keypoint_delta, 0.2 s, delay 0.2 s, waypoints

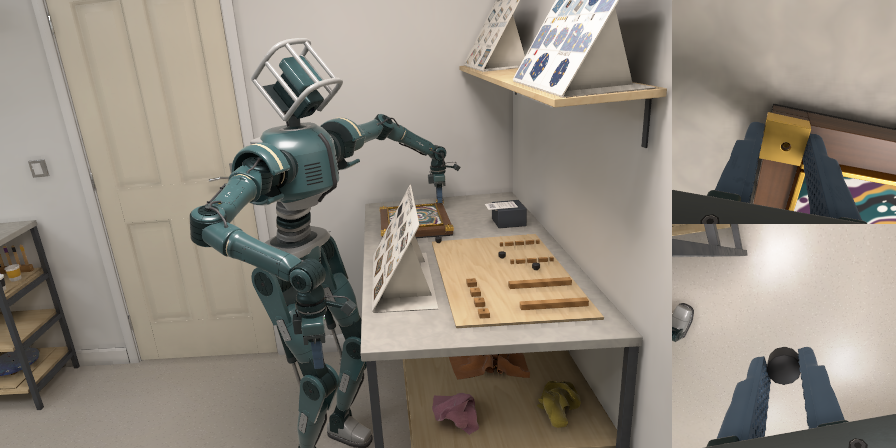R -112 679 1034, 0 100 0, 4 0 -100, 23. L 385 713 2246, 0 100 0, -8 0 -100, 31. Base. Camera 770, -3 33 94, 99 11 0

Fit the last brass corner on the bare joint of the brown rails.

R499501499502499492501499511 L501501500499500510497500490 B500500500
